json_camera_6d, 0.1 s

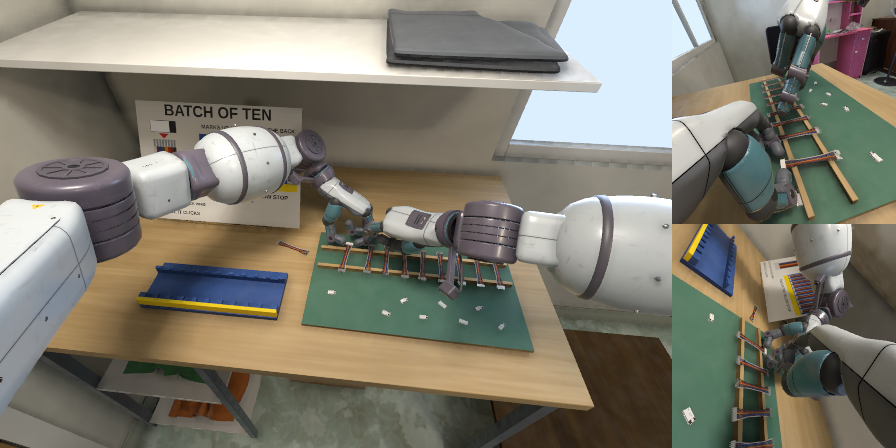R 143 43 713, 10 34 94, -80 -53 28, 0, tips 45 96 117, 40 136 149, 7 49 80. L 35 52 807, -1 93 38, -99 -5 11, 9, tips 24 -37 133, 27 -79 135, 9 -54 93. Base. Head 0 46. Camera 630, 0 -70 -72
{"right": {"position": [0.143, 0.043, 0.713], "rotation": [-0.587, 0.779, -0.220, -0.804, -0.528, 0.275], "gripper": 0.000, "thumb": [0.045, 0.096, 0.117], "index": [0.040, 0.136, 0.149], "middle": [0.007, 0.049, 0.080]}, "left": {"position": [0.035, 0.052, 0.807], "rotation": [-0.123, 0.372, -0.920, -0.992, -0.051, 0.112], "gripper": 0.009, "thumb": [0.024, -0.037, 0.133], "index": [0.027, -0.079, 0.135], "middle": [0.009, -0.054, 0.093]}, "base": [0.000, 0.000, 0.000], "head": [-0.001, 0.798]}

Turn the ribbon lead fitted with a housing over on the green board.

{"right": {"position": [0.154, 0.042, 0.705], "rotation": [-0.587, 0.779, -0.220, -0.804, -0.528, 0.275], "gripper": 0.000, "thumb": [0.045, 0.096, 0.117], "index": [0.040, 0.136, 0.149], "middle": [0.007, 0.049, 0.080]}, "left": {"position": [0.036, 0.053, 0.808], "rotation": [-0.150, 0.386, -0.910, -0.989, -0.065, 0.135], "gripper": 0.009, "thumb": [0.024, -0.038, 0.133], "index": [0.027, -0.078, 0.135], "middle": [0.009, -0.054, 0.092]}, "base": [0.000, 0.000, 0.000], "head": [-0.001, 0.798]}
